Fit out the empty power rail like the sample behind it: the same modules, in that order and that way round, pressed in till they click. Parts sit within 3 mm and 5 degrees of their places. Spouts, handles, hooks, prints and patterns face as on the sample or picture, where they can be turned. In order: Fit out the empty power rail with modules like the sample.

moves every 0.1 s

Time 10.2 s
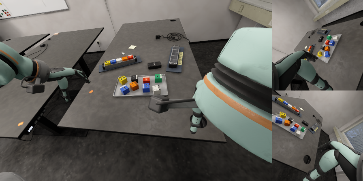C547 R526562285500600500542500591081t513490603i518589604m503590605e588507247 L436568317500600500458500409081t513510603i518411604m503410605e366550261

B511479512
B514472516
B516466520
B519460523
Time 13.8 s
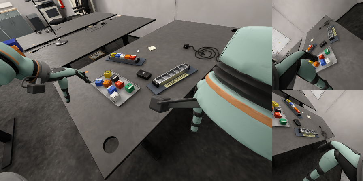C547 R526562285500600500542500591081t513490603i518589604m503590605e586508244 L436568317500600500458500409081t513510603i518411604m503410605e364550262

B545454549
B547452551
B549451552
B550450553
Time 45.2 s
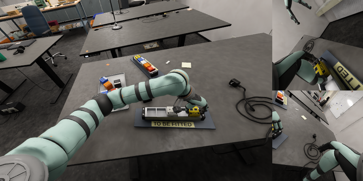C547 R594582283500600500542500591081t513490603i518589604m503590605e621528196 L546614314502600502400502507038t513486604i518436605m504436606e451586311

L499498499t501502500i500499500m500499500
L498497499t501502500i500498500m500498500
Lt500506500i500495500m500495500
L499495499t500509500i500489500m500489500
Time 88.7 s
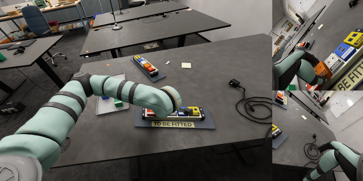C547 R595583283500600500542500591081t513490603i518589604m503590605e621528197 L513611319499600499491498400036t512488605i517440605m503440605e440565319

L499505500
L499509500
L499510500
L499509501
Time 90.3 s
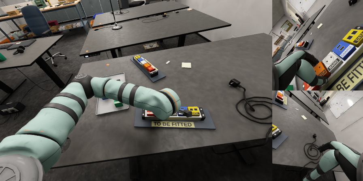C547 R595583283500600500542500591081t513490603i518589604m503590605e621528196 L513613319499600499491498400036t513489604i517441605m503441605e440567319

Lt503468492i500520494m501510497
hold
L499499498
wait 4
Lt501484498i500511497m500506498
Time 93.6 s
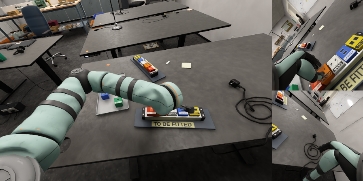C547 R595583283500600500542500591081t513490603i518589604m503590605e621528196 L513606319499600499491498400016t513474603i518446604m503444604e441561320

Lt500499500i500501500m500501500
Lt501493499i500504499m500503500
Lt499510503i501493502m500497501
hold
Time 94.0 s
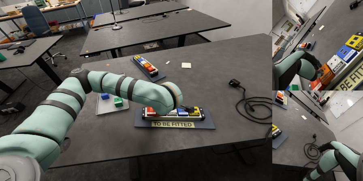C547 R595583283500600500542500591081t513490603i518589604m503590605e621528196 L513606319499600499491498400011t513471603i518448604m503446605e441561320

Lt499509502
L499499499
L499502499
L499505500
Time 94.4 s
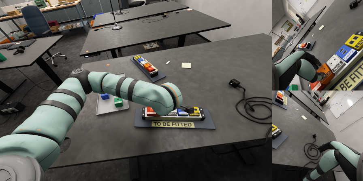C547 R595583283500600500542500591081t513490603i518589604m503590605e621528196 L513607319499600499491498400020t512477604i518444605m503444605e440561320

L499506500e500512498
L499506500
L499505500
L499507500m500499501
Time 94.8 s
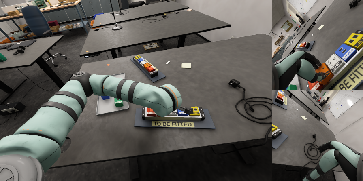C547 R595583283500600500542500591081t513490603i518589604m503590605e621528197 L513609319499600499491499400021t512478604i518445605m503445604e440564320

L499509501
L499511501
L499512501i499498500m501497501
L499513501t501498501m501497502
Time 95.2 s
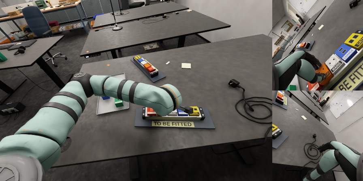C547 R595583284500600500542500591081t513490603i518589604m503590605e621529198 L514610320499600499491499400021t512479604i518446605m503446604e441565321

Lt501497500i500497501m501496502
Li500498501m500497502
Lt502492499i500503500m500500501
Lt502487497i500506499m500502500
Lt502488497i500505499m500501500
L498514500t502490498i500503499m500500501
L498515500t502492499i500501500m500499501
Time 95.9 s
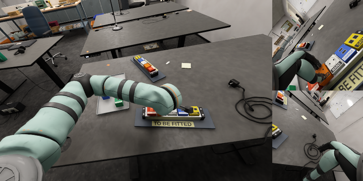C547 R595583284500600500542500591081t513490603i518589604m503590605e621529198 L514610321499600498491498400020t511480604i517448604m504447604e441566321

Lt502493499m500498501
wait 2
L498516501t502492499m500499501
L498517501t502490499i500501500
Lt503488498i500502500m500500501
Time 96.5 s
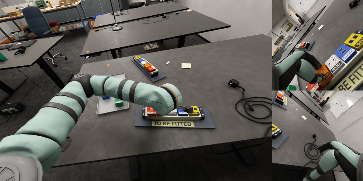C547 R595583284500600500542500591081t513490603i518589604m503590605e621529199 L514610321499600498491498400020t511480604i517448604m503447603e441566321

Lt503487498
Lt503488498
Lt503489499i501501500
L497516501t502492499i501499500m500498501
L497512500501500500500t502494499i501498500
L496508500502500499500
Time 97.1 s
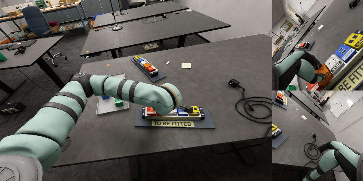C547 R595583284500600500542500591081t513490603i518589604m503590605e621529198 L514609320499600498491498400020t511479604i518448604m503447603e440566320

L495504500
L495501499t502490499i500501500m500500501
L495499499t502486497i499505499m500501500
L496497499t501484496i499507498m500502500
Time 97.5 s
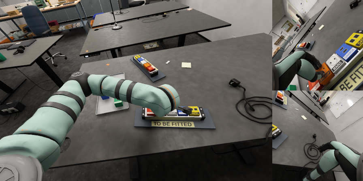C547 R595582283500600500542500591081t513490603i518589604m503590605e621528196 L512609319500600499491499400009t514470603i517450604m504447604e439564319

Lt500492498i500503499m500501500
Lt499510503i501493502m500496502
hold
Li500493502
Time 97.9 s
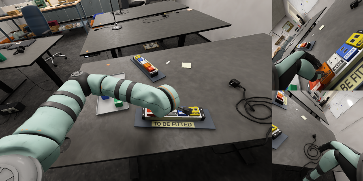C547 R595582283500600500542500591081t513490603i518589604m503590605e621528196 L512608319500600500491500400017t513475604i518446605m504444605e439564319

Lm500499500
hold
R499498499 L499499499
L499500498
L499502498
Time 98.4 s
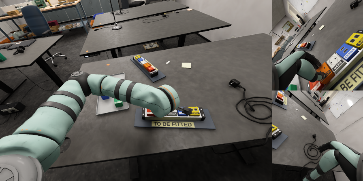C547 R595582283500600500542500591081t513490603i518589604m503590605e621528196 L512609319500600500491500400021t513477605i518444605m504444605e439564319

L499505499
L498508500t500501500
L498510500
L498511500m500499501
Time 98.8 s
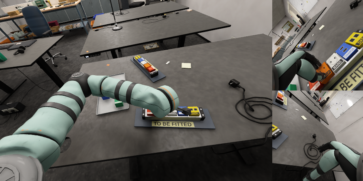C547 R595582283500600500542500591081t513490603i518589604m503590605e621528197 L512609320500600500491500400021t513478605i518445605m504445604e439565320

L498512500m500498502
L498513500
L498508500t501499500
Lm500498502
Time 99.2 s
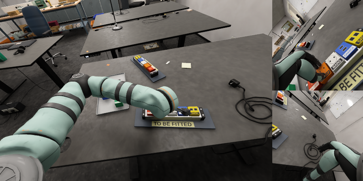C547 R595582283500600500542500591081t513490603i518589604m503590605e621528197 L512611320500600500491500400021t512478604i518444605m504445605e438566320

hold
R499499501 Lt501499500m500498501
L499506500t501503500i500496500m500493501
L499501499t501510500i500490500m500485501
L500494499t502518500i500485500m499478500
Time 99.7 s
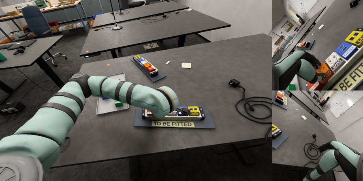C547 R595582283500600500542500591081t513490603i518589604m503590605e621528197 L512611319500600499491499400025t512479604i518440605m504442605e439565320

L500484499t502526499i500483500m499475500
L499473498501501500500t500516500m500487499
L498462497501504500500t499506500m500497500
L496457497500506500500
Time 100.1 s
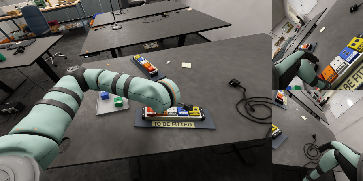C547 R595582283500600500542500591081t513490603i518589604m503590605e621528196 L512600318500600500488500401066t513501604i518424606m503420605e438557320

L492461493500507500500t499498500m500503500e490480501
L489471489500506500500
L488485489500504500500t500499500
L489495490499503500500
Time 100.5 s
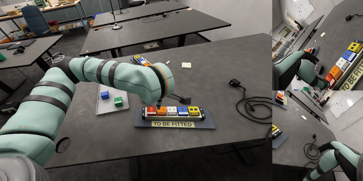C547 R595582283500600500542500591081t513490603i518589604m503590605e621528196 L508587315500600501480501402063t512499604i518424605m503423605e434549320

hold
hold
hold
hold
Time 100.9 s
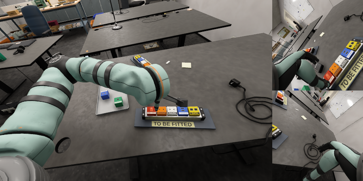C547 R595582283500600500542500591081t513490603i518589604m503590605e621528196 L506587314500600500478500402063t513499604i518424605m503423605e433548320

L499499499
hold
hold
hold
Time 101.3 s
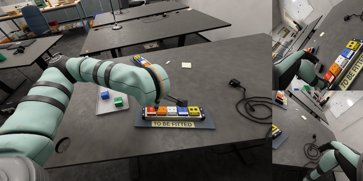C547 R595582283500600500542500591081t513490603i518589604m503590605e621528196 L506587314500600500478500402063t513499604i518424605m503423605e433548320

hold
hold
hold
